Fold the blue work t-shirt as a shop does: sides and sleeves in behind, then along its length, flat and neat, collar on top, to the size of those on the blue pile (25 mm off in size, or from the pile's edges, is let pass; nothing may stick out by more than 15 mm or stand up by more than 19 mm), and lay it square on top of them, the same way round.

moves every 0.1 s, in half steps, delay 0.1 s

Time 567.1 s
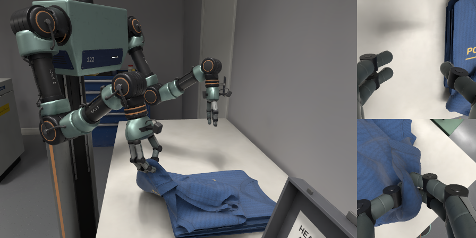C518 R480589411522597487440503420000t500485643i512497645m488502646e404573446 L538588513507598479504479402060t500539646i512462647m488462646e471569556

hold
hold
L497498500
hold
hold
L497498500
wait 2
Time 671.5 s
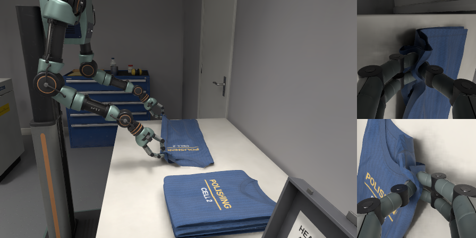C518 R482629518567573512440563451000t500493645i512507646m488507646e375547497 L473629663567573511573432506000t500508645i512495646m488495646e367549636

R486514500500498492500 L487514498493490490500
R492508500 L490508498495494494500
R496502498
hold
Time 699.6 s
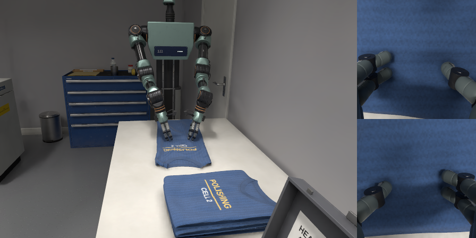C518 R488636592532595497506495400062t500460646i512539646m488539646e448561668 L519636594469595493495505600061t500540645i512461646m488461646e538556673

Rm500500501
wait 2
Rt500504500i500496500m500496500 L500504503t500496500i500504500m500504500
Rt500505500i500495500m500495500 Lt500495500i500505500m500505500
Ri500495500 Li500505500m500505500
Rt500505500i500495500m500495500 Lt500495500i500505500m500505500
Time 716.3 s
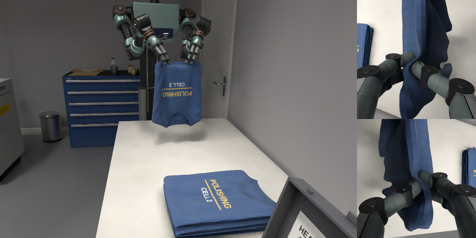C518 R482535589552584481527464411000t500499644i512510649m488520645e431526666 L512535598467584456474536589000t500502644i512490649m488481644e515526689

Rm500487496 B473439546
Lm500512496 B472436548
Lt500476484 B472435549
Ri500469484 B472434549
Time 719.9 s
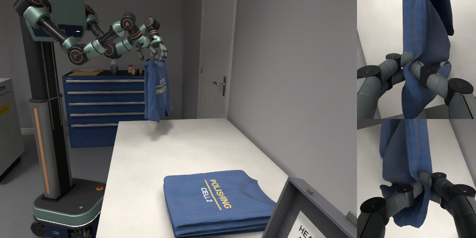C518 R465535599541583536591464480000t500500643i512510649m488518644e373526590 L472534629522584450409536520000t500501644i512490649m488482644e392526676

B510450542
B509455537
B507462531
B505469525
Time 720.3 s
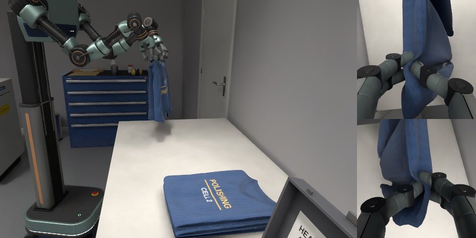C518 R470535596537583541593464491000t500500643i512510649m488518644e380526577 L473535627528584453407536510000t500501644i512490649m488482644e389526664

B504478518
Ri500468483 B502486512
hold
B500497501
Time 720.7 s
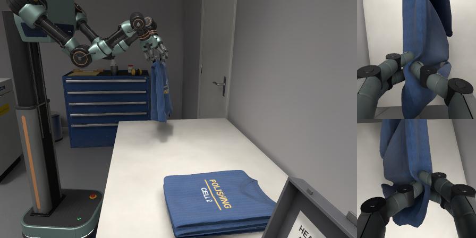C518 R472535596535583543593464495000t500500643i512510650m488518644e382526573 L474535626530584454407536506000t500501644i512490649m488482644e387526660

B501494501
B502488502
Rt500524484 B503482502
B504476502
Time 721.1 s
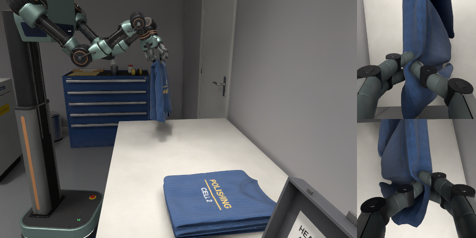C518 R472534594535584542593463495000t500500643i512510650m488518644e383526569 L474535625530583453407536505000t500501644i512490649m488482644e388526656

B505472503
B505467504
B506463505
B507459505
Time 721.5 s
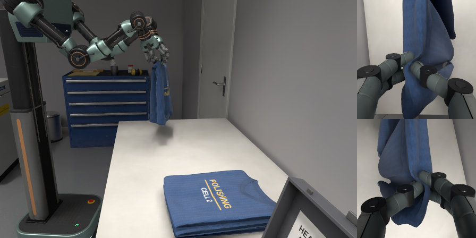C518 R474535582535584543593464496000t500500644i512510650m488518644e384526559 L475535612530584454407536505000t500501644i512490649m488482644e389526646

B508454506
B508449507
B509446507
B509443506
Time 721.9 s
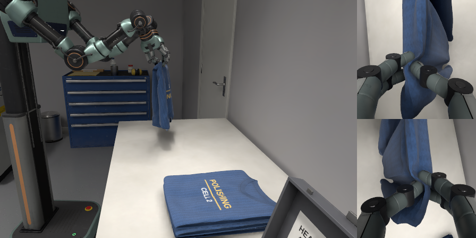C518 R477535565534584543593464498000t500500644i512510650m488518644e388526541 L478535595531584455407536503000t500500643i512490649m488482644e390526628

B510440507
B510437508
B511434508
B511432508
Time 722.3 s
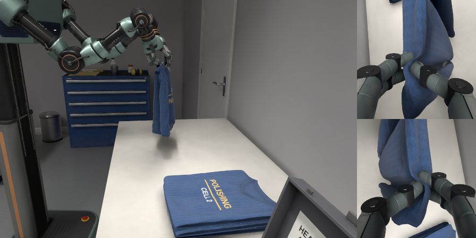C518 R481535541533584544593464500000t500500644i512510650m488518644e392526516 L481535572532584455407536501000t500500643i512490649m488482644e393526603

B512432509
B512430509
B512427509
B512428509
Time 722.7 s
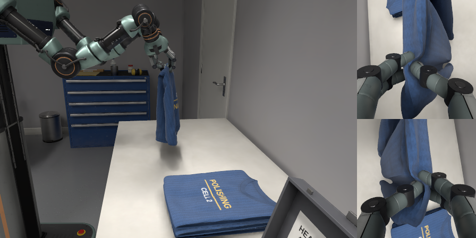C518 R487535514532584545593464502000t500501644i512510650m488518644e399526487 L486535545533584456407536498000t500500643i512490649m488482644e397526575

B512426509
B512428509
B512429509
B512429508
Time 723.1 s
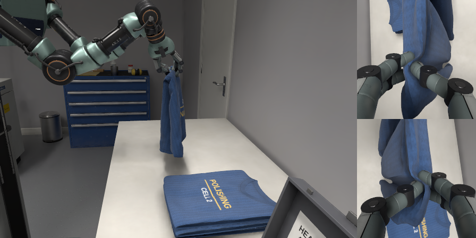C518 R493535486530583546593464505000t500501643i512510650m488518644e406526457 L492534517534584457407536496000t500500643i512490649m488482644e402526545

B511429508
B511433508
B511434508
B511436508
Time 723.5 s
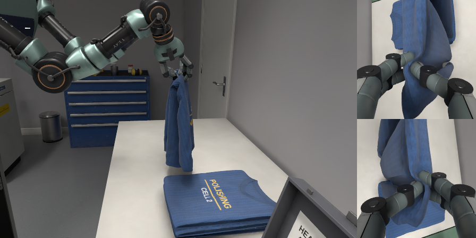C518 R500535460529583547593464507000t500501643i512510650m488518644e414526429 L498535491535584458407536493000t500500643i512490649m488482644e407526516

B510440508
B509442507
B509444507
B508449507
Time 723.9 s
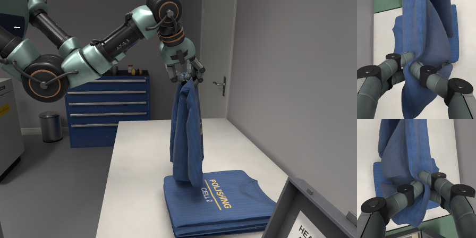C518 R507535438528583547593464509000t500501643i512510650m488518644e421526404 L504535469536584459407536491000t500500643i512490649m488482644e413526491

B508454506
B507457505
B506461505
B505467504
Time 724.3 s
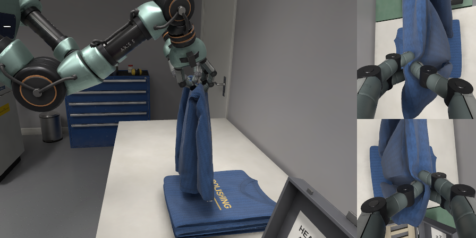C518 R512535421527583548592464511000t500501643i512510650m488518644e427526385 L509535452537584460407536490000t500500643i512490649m488482644e417526472

B505471503
B504477503
B503481503
B502487502
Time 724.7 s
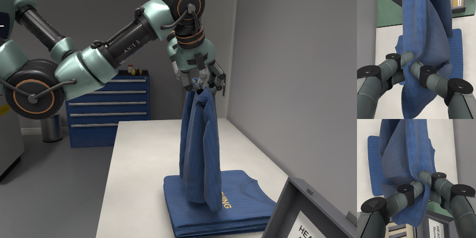C518 R516535411527583548592464512000t500501643i512510650m488518644e431526373 L512535442538584460407536489000t500500643i512490649m488482644e420526460

B501492501
hold
hold
hold
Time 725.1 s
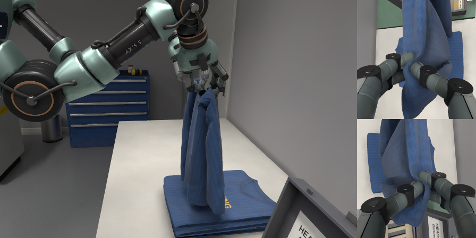C518 R516535409527583548592464512000t500501643i512510650m488518644e432526370 L512535439538584460407536488000t500500643i512490649m488482644e421526456

hold
hold
hold
R497498497
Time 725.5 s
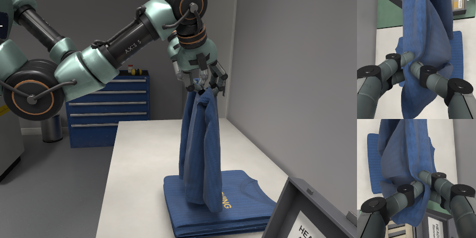C518 R516535410527584548592464512000t500501643i512510650m488518644e432526370 L512535440538584460407536488000t500500643i512490649m488482644e421526456

hold
hold
hold
hold
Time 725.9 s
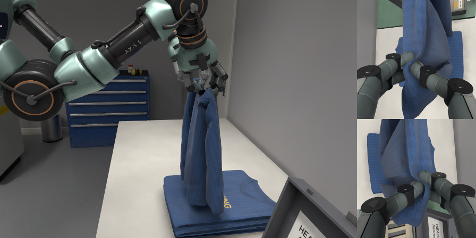C518 R516535409527583548592464512000t500501643i512510650m488518644e432526370 L512535440538584460407536488000t500500643i512490649m488482644e421526456

hold
hold
B501500500
B508501502
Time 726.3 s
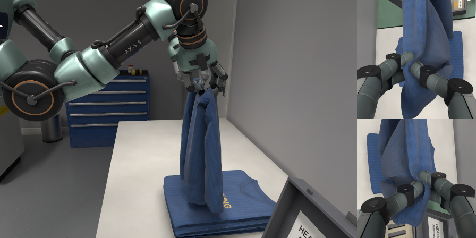C518 R516535409527583548592464512000t500501643i512510650m488518644e432526370 L512535440538584460407536488000t500500643i512490649m488482644e421526456

L497498500 B521502506
B534503509
B542504511
B543505511
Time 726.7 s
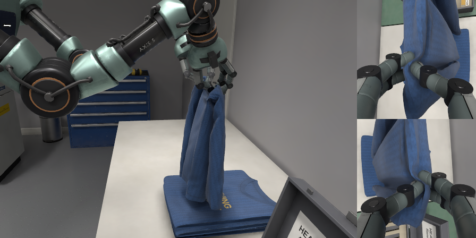C518 R525534414526583549592463514000t500501643i512510650m488518644e441526373 L520534445539583461408537487000t500500643i512490649m488482644e429525459

B541505510
B532503508
B521502506
hold
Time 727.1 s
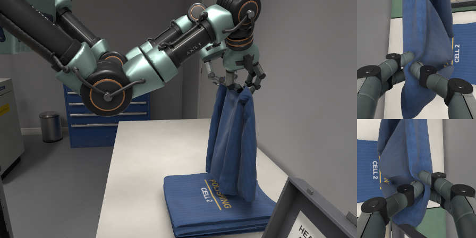C518 R544536425524584549592464517000t500501643i512510650m488518644e459526380 L538536455539584462408536484000t500500643i512490649m488482644e444526466

hold
hold
hold
hold
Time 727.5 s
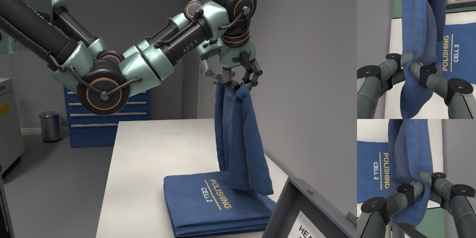C518 R541534424525583550591463517000t500501643i512510650m488518644e460526381 L535534454540583462408537484000t500500643i512490649m488482644e445526466

hold
hold
hold
hold
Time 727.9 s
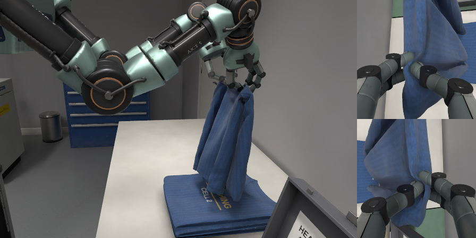C518 R543535425524584549592464517000t500501643i512510650m488518644e461526380 L538535455539584462408536484000t500500643i512490649m488482644e445526467

hold
hold
hold
R518498502499500496500 L518498502502500496500
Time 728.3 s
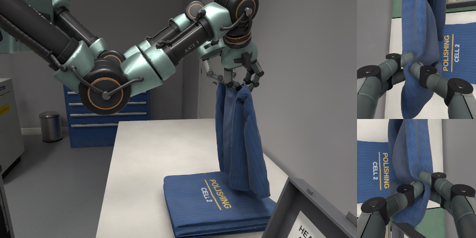C518 R542535424524583549592463517000t500501643i512510650m488518644e461526381 L536534455540584462408536484000t500500643i512490649m488482644e445526466

R534494501499502490500 L534496504505498490500
R538492500499502487500 L539494504506498489500
R535494500499502487500 L537494504506498489500
R538494503499502487500 L537492504505498487500
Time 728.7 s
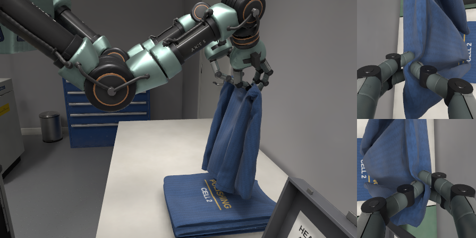C518 R550534425530582548589458516000t500501643i512510650m488518644e463524380 L544534455545582465411542484000t500500643i512490649m488482644e447524467

R537494504499502487500 L537494504505498487500
R538494505500502486500 L539494507506498486500
R541496506501502483500 L541496508505498485500
R541498506501502483500 L541498508506498483500
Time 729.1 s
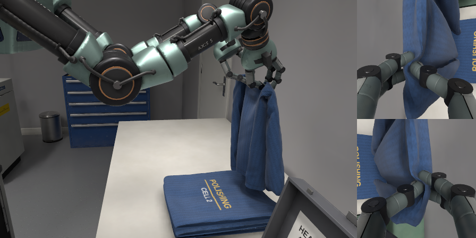C518 R559533426539579548585449515000t500501643i512510650m488518644e466521380 L554533457553579469415551485000t500500643i512490649m488482644e450521467

R542496507501502483500 L541496508506498483500
R541494506501504483500 L539496507506498483500
R539496507499504482500 L539496510506498483500
R539496507501502480500 L539496510506498483500
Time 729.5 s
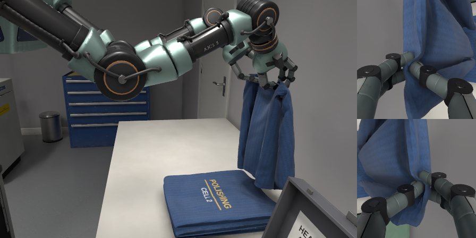C518 R569533428549573547578439514000t500501643i512510650m488518644e468519380 L564533458562573473422561486000t500500643i512489649m488482644e452518468

R537498507502502482500 L538498508506498483500
R535500505501502483500 L535498508503496483500
R535498505501502483500 L534498507503496483500
R534498504501502483500 L534500507505498485500
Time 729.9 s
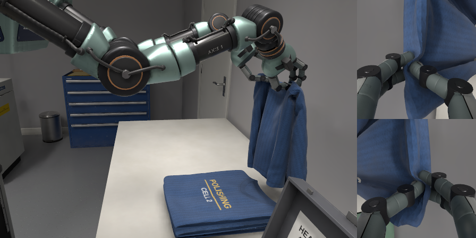C518 R578533430558566547570430512000t500501643i512510650m488518644e470516381 L573533460571566476430570487000t500500643i512489649m488482644e454515468

R532500502501502483500 L534500507505498485500
R531500504501504483500 L531500507505498485500
R528500504502504484500 L525500506505498485500
R523502504502502484500 L521500505505498485500
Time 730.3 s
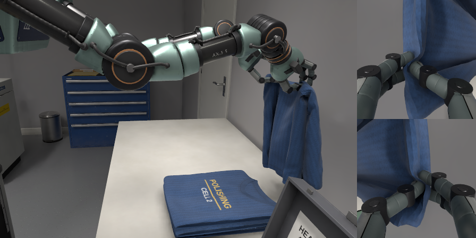C518 R587534431567558546560421510000t500501643i512510650m488518644e472513381 L582534462579558480439579489000t500500643i512489649m488482644e456512469

R517504501502502484500 L517502503505498485500
R510504499500502489500 L510506502503498486500
R507510499500500492500 L506510503502498490500
R506514500500500492500 L504516502502500493500
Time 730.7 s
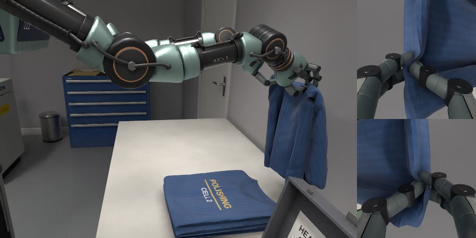C518 R591535432572552546554416510000t500501643i512510650m488518644e472513381 L586535462584552482446584491000t500500643i512489649m488482644e456512469

R504520499502500493500 L504520502502500493500
R501526499502500493500 L501526501500500494500
R499526499 L497526503500500494500
R496514498500502497500 L496514501
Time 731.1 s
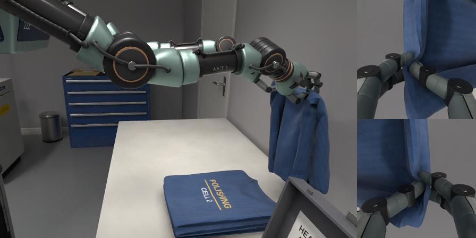C518 R593541432574548547550414509000t500501643i512510650m488518644e472513380 L587541462586548482450586491000t500500643i512489649m488482644e457511470

hold
hold
hold
hold
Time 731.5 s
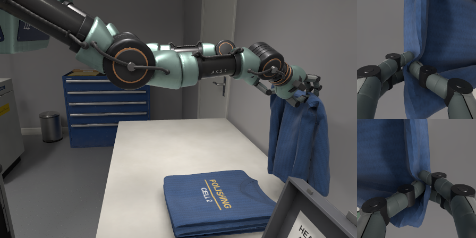C518 R593542432575547546549413508000t500501643i512510650m488518644e472513380 L587542463586547482451587491000t500500643i512489649m488482644e456511470

R496498498
hold
hold
hold
hold
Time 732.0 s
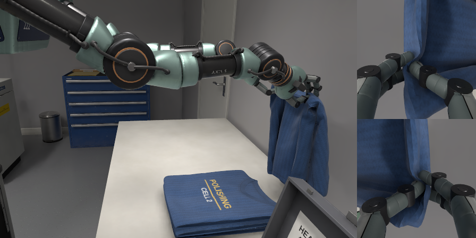C518 R593542432575547546549413508000t500501643i512510650m488518644e472513380 L587542463586547482451587491000t500500643i512489649m488482644e456511470

hold
hold
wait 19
R494500497 L494500500
R494512497e506508497 L494512500e504510502
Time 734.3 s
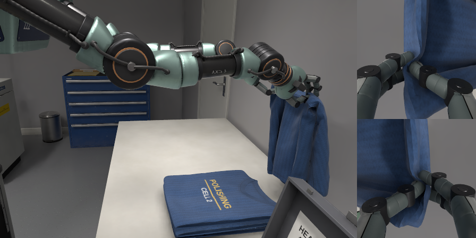C518 R593542432575547546549413508000t500501643i512510650m488518644e472513380 L587542463586547482451587491000t500500643i512489649m488482644e456511470

R496528498e507526499 L494528500e504528502
R496542498e507536499 L496542501e504538502
R497546500e507536499 L496546501e504536502
R496550498e506536497 L496548501e504536502
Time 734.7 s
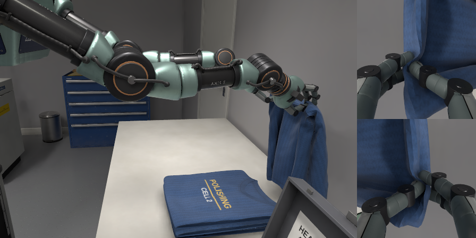C518 R593552432575547546549413508000t500501643i512510650m488518644e472521380 L587552463586547482451587491000t500500643i512489649m488482644e456520470

R496542498e506536497 L496542501e504536502
R494528497e504536499 L494530500e504538502
R494512497e504522499 L493514501e503524500
hold
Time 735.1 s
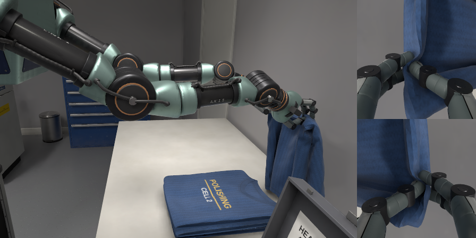C518 R593559432575547546549413508000t500501643i512510650m488518644e472530380 L587559463586547482451587491000t500500643i512489649m488482644e456529470

hold
L494496500
Rm500488496
hold
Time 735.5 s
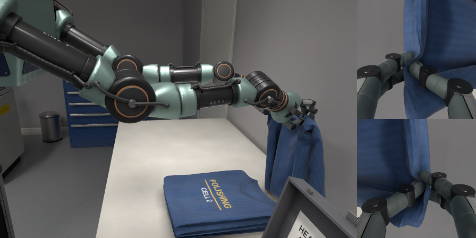C518 R593559432575547546549413508000t500501643i512510650m488518644e472530380 L587559463586547482451587491000t500500643i512489649m488482644e456529470

hold
R496496498 B493500500
B479500500
B464500500
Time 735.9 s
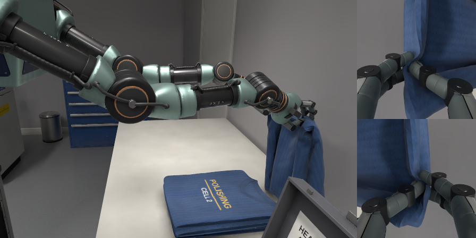C518 R592560432575548546550414508000t500501643i512510650m488518644e471530380 L587560463586548482450586491000t500500643i512489649m488482644e455528470

Rm500488495 B452500500
B448500499
B451500499
B459501500
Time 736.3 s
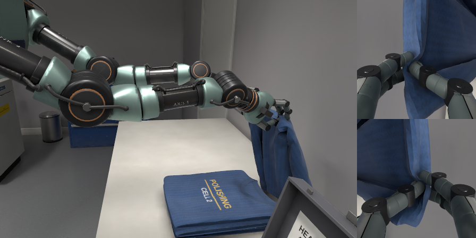C518 R569558428575547546549413508000t500501643i512510650m488518644e452531377 L564558458587547482451587491000t500500643i512489649m488482644e437530466

B474501500
hold
hold
hold
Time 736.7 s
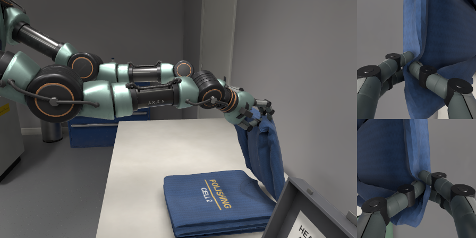C518 R561559426575547546549413508000t500501643i512510650m488518644e441529374 L555559457586547482451587491000t500500643i512489649m488482644e426528465

hold
hold
hold
hold
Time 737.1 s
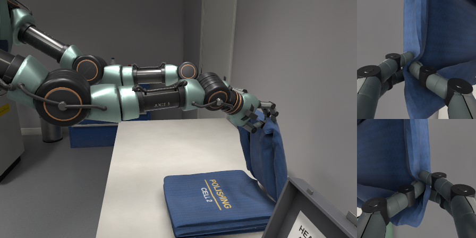C518 R562559426575547546549413508000t500501643i512510650m488518644e441530374 L557559457586547482451587491000t500500643i512489649m488482644e425529464

hold
hold
hold
R496496498
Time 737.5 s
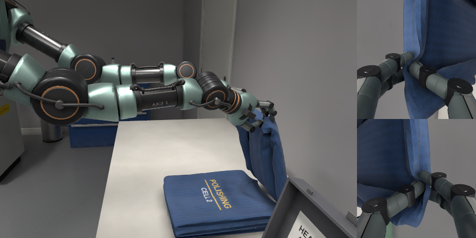C518 R562559426575547546549413508000t500501643i512510650m488518644e441530375 L556559457586547482451587491000t500500643i512489649m488482644e425528464

hold
hold
R484510498498500510500 L484510498498500510500
R477524496497500517500 L477524499498500518500
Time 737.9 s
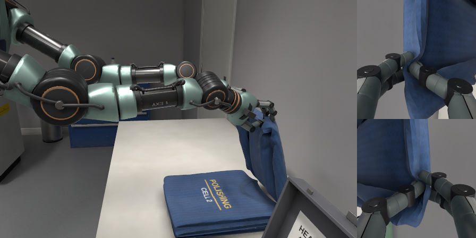C518 R561559426575548546550414508000t500501643i512510650m488518644e441530375 L556559457586548482450586491000t500500643i512489649m488482644e425529464

R475528496497500520500 L475528499497498520500
R473528498496498523500 L472528499495498521500
R472524496496498523500 L470526498496500523500
R472524493495500521500 L470524498498500521500
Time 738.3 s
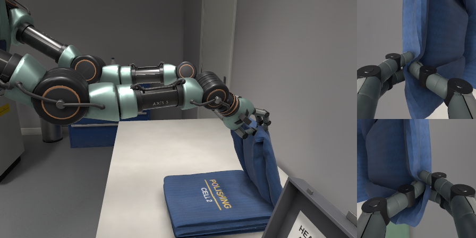C518 R556566426566560545563423511000t500501643i512510650m488518644e441530375 L551566456577560481437577488000t500500643i512489649m488482644e425529464

R470526495497500517500 L470524498497500517500
R470526495500498514500 L470526498497500514500
R469526493498498513500 L470526498498500513500
R469524493498500513500 L469524496497502511500
